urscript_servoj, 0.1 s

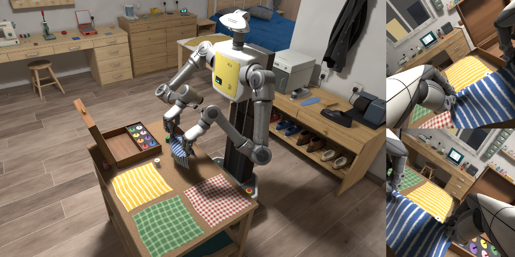R joints 45 19 -66 127 11 -111 85, 503 36 191, 5 6 -100, 100 1 5, 0, tips 18 47 132, 27 57 137, 7 57 135, -11 52 131. L joints 15 31 -28 141 13 -103 49, 502 208 191, 4 -7 -100, -100 -1 -4, 0, tips 19 -52 131, 25 -63 137, 6 -59 133, -11 -55 131. Torso joints 779. Base. Camera 1045 1047 1054, -45 -67 -59, -84 54 2
servoj([0.7881, 0.3312, -1.1532, 2.2107, 0.1871, -1.9364, 1.4848]) # right
rq_move(255) # right
set_thumb([0.018, 0.047, 0.132]) # right
set_index([0.027, 0.057, 0.137]) # right
set_middle([0.007, 0.057, 0.135]) # right
set_ring([-0.011, 0.052, 0.131]) # right
servoj([0.2602, 0.5483, -0.4904, 2.4633, 0.2219, -1.7925, 0.8542]) # left
rq_move(255) # left
set_thumb([0.019, -0.052, 0.131]) # left
set_index([0.025, -0.063, 0.137]) # left
set_middle([0.006, -0.059, 0.133]) # left
set_ring([-0.011, -0.055, 0.131]) # left
set_torso([0.779])
set_base([0.000, 0.000, 0.0000])

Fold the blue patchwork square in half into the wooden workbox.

servoj([0.7784, 0.3969, -1.1471, 2.2146, 0.1412, -1.8623, 1.4626]) # right
set_thumb([0.021, 0.073, 0.119]) # right
set_index([0.020, 0.034, 0.126]) # right
set_middle([0.006, 0.048, 0.130]) # right
servoj([0.2935, 0.5167, -0.5409, 2.4137, 0.1414, -1.7412, 0.8613]) # left
set_thumb([0.021, -0.074, 0.119]) # left
set_index([0.020, -0.037, 0.126]) # left
set_middle([0.006, -0.054, 0.131]) # left
set_base([0.000, 0.000, 0.0001])
